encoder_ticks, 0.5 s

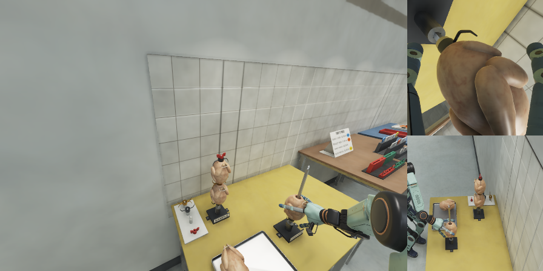R joints 37 43 90 92 45 -134, 604 -281 174, 76 24 -60, 54 28 79, 142, tips 0 -85 146, 73 42 146, -73 42 146. Torso joints 239. Base. Head 0 21. Camera 67 210 806, 93 0 -36, 0 -100 0
2473,2538,3074,3092,2557,526,142,0,-85,146,73,42,146,-73,42,146,239,0,0,2048,2048,2289

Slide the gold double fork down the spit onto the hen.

2510,2484,3134,3072,2584,518,142,0,-82,146,71,41,147,-72,41,147,239,0,0,2048,2048,2289
